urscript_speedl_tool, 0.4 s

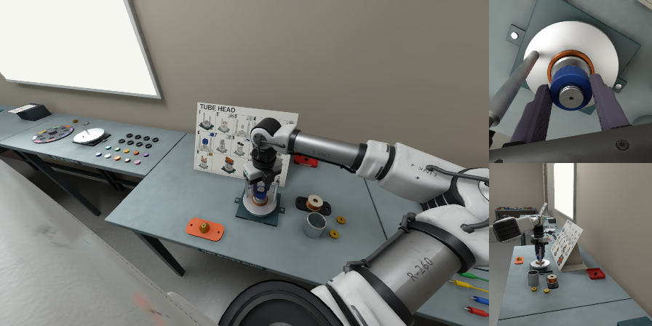R 56 448 353, 0 100 -1, 90 0 43, 41. Base. Camera 546, 0 68 74, 100 0 0

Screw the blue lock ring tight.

speedl(in_tool([-0.001, -0.004, 0.000, 0.00, 0.00, -0.85]), a=5)
rq_move(126)
set_base([0.000, 0.000, 0.000])
